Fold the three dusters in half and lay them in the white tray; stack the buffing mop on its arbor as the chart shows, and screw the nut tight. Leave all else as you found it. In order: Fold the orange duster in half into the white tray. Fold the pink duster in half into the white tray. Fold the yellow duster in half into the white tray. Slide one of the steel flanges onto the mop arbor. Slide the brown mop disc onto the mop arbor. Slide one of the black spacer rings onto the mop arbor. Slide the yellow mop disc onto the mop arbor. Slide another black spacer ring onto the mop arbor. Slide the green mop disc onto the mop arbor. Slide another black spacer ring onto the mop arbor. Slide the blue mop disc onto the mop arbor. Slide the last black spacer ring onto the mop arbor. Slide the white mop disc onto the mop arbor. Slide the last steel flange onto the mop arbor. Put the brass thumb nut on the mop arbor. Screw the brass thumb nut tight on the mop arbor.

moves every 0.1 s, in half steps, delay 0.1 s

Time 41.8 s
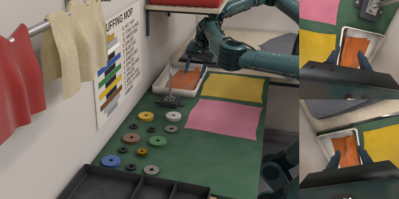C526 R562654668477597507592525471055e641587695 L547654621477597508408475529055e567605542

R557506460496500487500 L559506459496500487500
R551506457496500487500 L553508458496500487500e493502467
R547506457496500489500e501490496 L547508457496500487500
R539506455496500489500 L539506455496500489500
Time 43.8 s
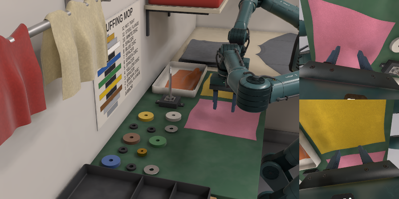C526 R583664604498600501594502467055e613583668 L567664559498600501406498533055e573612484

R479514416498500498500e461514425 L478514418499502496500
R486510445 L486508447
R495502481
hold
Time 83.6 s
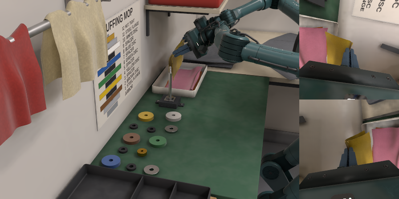C526 R539633675419552526549586484003e646592699 L524633629419552526450415516002e567597540

R460508512498500498500 L462508512e502510514
R462508512 L462510512
R464508511 L462510512500500500500
R468510509 L466510511
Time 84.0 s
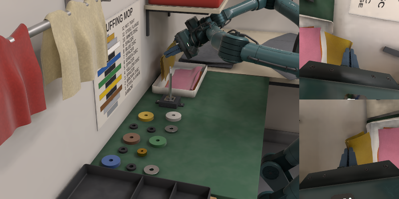C526 R530635678419553526550585484003e640592696 L516635632419552526450415516002e568599543

R479506507 L481506507
L494502501500500500500
hold
hold
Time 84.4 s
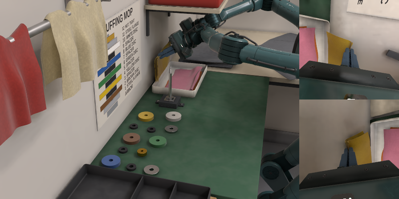C526 R525637679419553526550585484003e637593695 L511637633419553525450415516002e568601545

hold
hold
hold
hold
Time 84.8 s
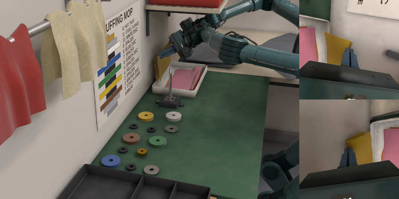C526 R525636679419553526550585484003e637593695 L511637633419553525450415516002e568601545

hold
hold
hold
hold
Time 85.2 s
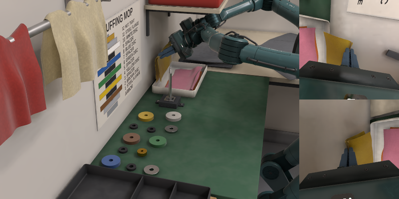C526 R525636679419553526550585484003e637593695 L511637633419553525450415516002e568601545

hold
hold
hold
hold
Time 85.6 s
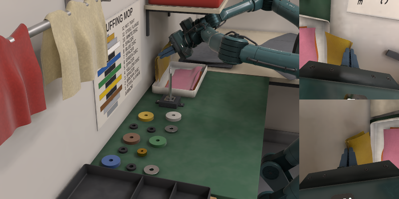C526 R525636679419553526550585484003e637593695 L511637633419553525450415516002e568601545

hold
hold
hold
hold
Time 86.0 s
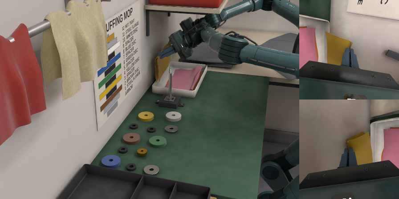C526 R525636679419553526550585484003e637593695 L511637633419553525450415516002e568601545

hold
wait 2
R502508498 L502508500500500498500
R504516499500500498500 L504516499
R508520499499500496500 L506518499498500498500
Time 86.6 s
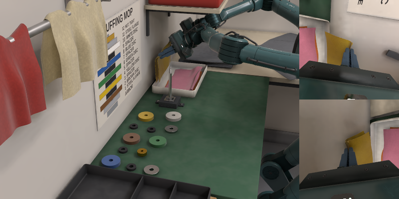C526 R526637679419553526550585484003e637593695 L511637633419553525449415516002e568601545

R509520497 L509518497498500498500
R510520498498500498500 L511520496498500498500
R511520496 L511522494499500496500
R515520496499500496500 L515520494499500496500
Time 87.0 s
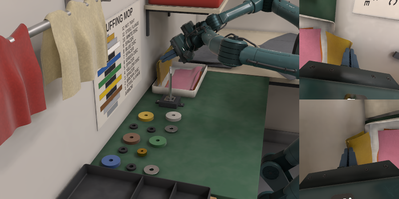C526 R527641679420555525552583483003e637594696 L513641633420555525448416517002e568602545

R517520495499500494500 L517520495499500496500
R519520493499500494500 L519522495499500494500
R521522493499500494500e506498503 L521524493499500494500
R523524493499500494500e508496503 L524522491497500493500
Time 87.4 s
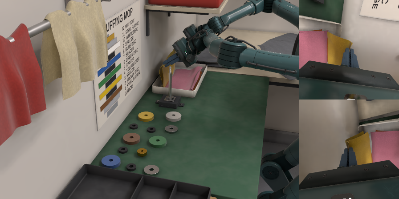C526 R531646677423558525556581482003e638595697 L517646631423558525444419518002e567604544

R526524492497500493500 L526522492497500493500
R526524492497500493500 L526524492499500494500
R526526492499500494500 L526526492499500494500e498502498
R528526492499500496500 L528526490497500493500
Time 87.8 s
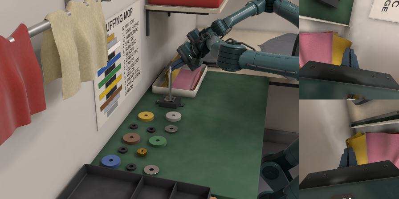C526 R536651676426562524559578481003e640596698 L522651630425562524441422519002e567606542

R530526492497500495500 L530526490497500493500
R528526490497500493500 L530526490
R526524490499500494500 L526522492499500496500
R528522492499500494500 L526522492497500493500
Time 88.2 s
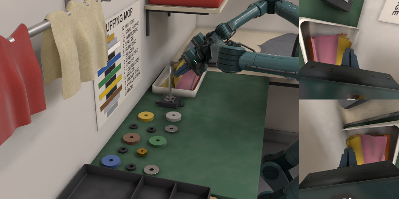C526 R542656674428566523562575480003e642597699 L528657628428565523438424520002e566607541

R525520494499500496500 L526520492497500493500
R526518492499500496500 L526518492499500496500
R524516491499500496500 L524516491499500496500
R519514495499500496500 L519514493499500496500
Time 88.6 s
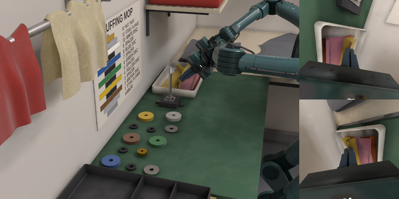C526 R548661672430568522565573479003e644599700 L534661626431569522435427521002e566608540

R517512495499500496500 L517512495499500496500
R513510496499500496500 L513508496
R509506497 L509506497
R506504499 L505504497
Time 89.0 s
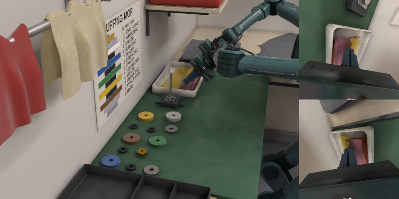C526 R552663671432571521567571478003e646600701 L538663625432570522433429522002e566609540

R504502499 L504502499
hold
hold
hold
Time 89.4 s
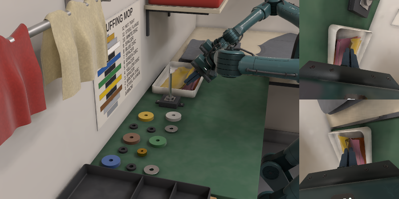C526 R553664670433571521567571478003e646600701 L538664625432570522433429522002e566610540

R506498499499500496500 L507498497499500494500
R513496496498500490500e502482498 L515496496496500487500
R515496494496500487500 L515494494496500487500
R515496496496500485500 L515496496496500487500
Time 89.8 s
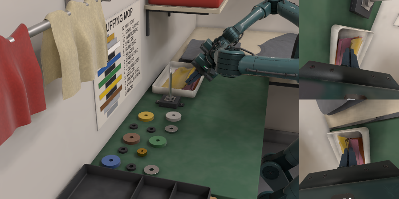C526 R555663670436574520571567478003e646598701 L540663624437575520429433523002e566609539

R512498498496500485500 L511498496496500485500
R509498497496500487500 L509498497496500487500
R507500497495500491500 L507500497495498491500
R505500497497500493500 L506500499497498493500
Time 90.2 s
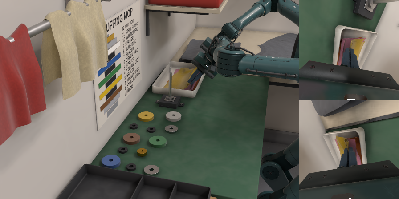C526 R557663669444581518577559476003e646596700 L543663623444581518423441525002e565609539

R504500499499500494500 L504500501499500496500
L502500498499500496500
Le500490498
L500500500
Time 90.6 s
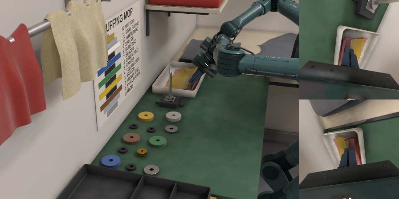C526 R558663669446583517579556475003e646595700 L543663623447583517421444525002e566609539

hold
hold
hold
R490484502501500504500 L490486502501500504500
R479468505503500509500 L477470505503500509500
